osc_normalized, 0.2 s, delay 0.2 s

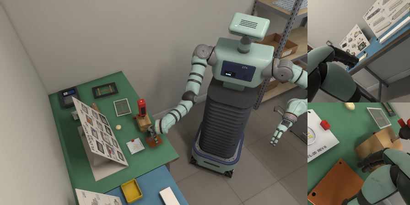R 588 -361 32, 4 6 -100, -55 -84 -7, 74, tips 12 -4 105, 18 83 105, 4 82 105. L 463 267 180, 44 -13 -89, -86 23 -46, 81, tips 13 10 103, 18 -89 104, 3 -89 105. Base. Camera 1316 21 1165, -63 -31 -71, -41 91 -4

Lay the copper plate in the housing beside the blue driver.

[0.016, 0.023, -0.025, 0.006, -0.003, 0.001, -0.84, 0.000, 0.000, 0.000, 0.000, 0.000, 0.000, 0.000, 0.000, 0.000, 0.000, 0.000, 0.000, 0.000, 0.000, 0.000, -1.00, 0.000, 0.000, 0.000, 0.000, 0.000, 0.000, 0.000, 0.000, 0.000, 0.000, 0.000, 0.000]
